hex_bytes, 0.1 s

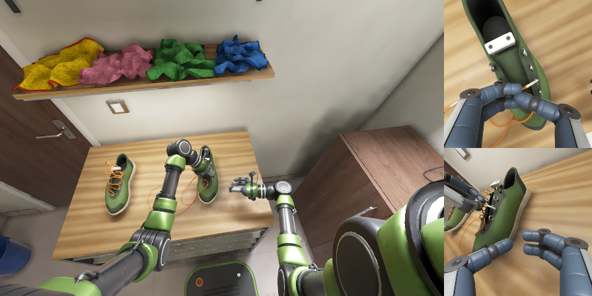R 52 824 403, -68 50 54, 73 42 53, 13, tips 0 -16 129, 12 14 131, -12 14 131. L -84 802 443, 8 98 20, 91 1 -41, 0, tips 0 3 127, 12 -3 129, -12 -2 129. Base. Camera 1785, 0 80 60, 100 0 0

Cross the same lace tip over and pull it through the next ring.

800800800800800800E6180080080080080080080080080080781680E8197F4806FFF800800800800800800800800800800800800
